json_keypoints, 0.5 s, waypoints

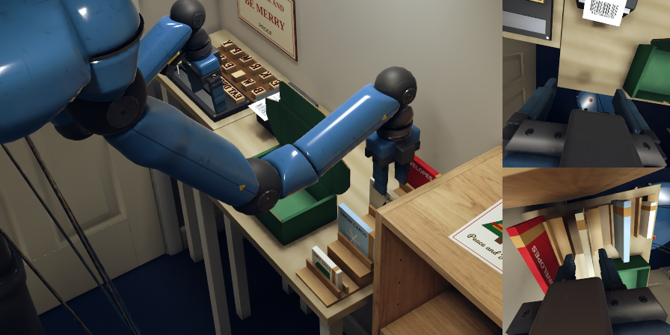R 607 -271 182, 0 0 -100, -99 13 0, 40. L 536 228 172, 11 -1 -99, -12 -99 0, 94. Base. Camera -327 -1095 1284, 45 62 -65, 77 -64 -7
{"right": {"points": [607.9, -270.9, 302.4, 637.1, -274.9, 182.3, 577.5, -267.1, 182.6]}, "left": {"points": [523.8, 229.3, 290.9, 529.5, 171.1, 171.6, 543.4, 284.3, 171.6]}, "base": [0.0, 0.0, 0.000]}

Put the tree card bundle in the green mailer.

{"right": {"points": [604.3, -278.6, 265.8, 618.9, -280.7, 145.9, 590.0, -276.9, 145.8]}, "base": [0.0, 0.1, 0.000]}
